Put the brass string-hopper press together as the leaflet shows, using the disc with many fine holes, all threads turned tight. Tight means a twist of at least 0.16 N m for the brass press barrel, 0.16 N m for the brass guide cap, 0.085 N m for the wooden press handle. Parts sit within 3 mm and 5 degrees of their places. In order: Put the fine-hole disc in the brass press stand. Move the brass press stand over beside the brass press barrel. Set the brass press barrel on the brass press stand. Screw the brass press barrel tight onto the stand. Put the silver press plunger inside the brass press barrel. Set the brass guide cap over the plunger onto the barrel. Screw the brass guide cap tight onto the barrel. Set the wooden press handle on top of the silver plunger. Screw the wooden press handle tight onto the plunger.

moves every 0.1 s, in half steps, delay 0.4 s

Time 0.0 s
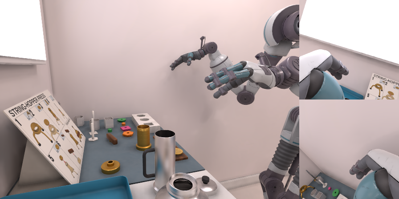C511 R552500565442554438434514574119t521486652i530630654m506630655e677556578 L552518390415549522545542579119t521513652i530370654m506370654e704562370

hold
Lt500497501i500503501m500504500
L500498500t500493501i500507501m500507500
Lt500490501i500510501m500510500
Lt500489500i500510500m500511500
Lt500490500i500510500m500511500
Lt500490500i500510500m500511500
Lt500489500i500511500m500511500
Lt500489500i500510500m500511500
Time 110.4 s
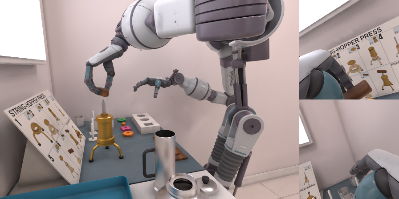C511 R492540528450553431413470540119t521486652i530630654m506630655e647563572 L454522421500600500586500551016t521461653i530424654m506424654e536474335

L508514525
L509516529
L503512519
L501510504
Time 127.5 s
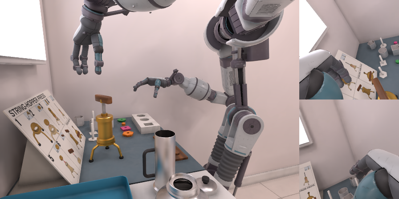C511 R492540528450553431413470540119t521486652i530630654m506630655e647563572 L448503411501600499577498436070t521487653i530396655m506397654e555458324

hold
hold
hold
hold
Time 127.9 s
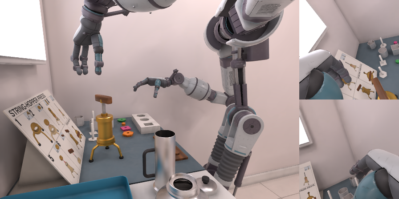C511 R492540528450553431413470540119t521486652i530630654m506630655e647563572 L448503411501600499577498436070t521487653i530396655m506397654e555458324

hold
hold
hold
hold
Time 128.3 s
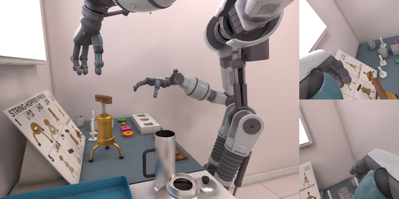C511 R492540528450553431413470540119t521486652i530630654m506630655e647563572 L448503411501600499577498436070t521487653i530396655m506397654e555458324

hold
hold
hold
hold
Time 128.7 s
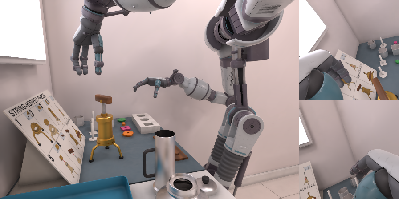C511 R492540528450553431413470540119t521486652i530630654m506630655e647563572 L448503411501600499577498436070t521487653i530396655m506397654e555458324

done
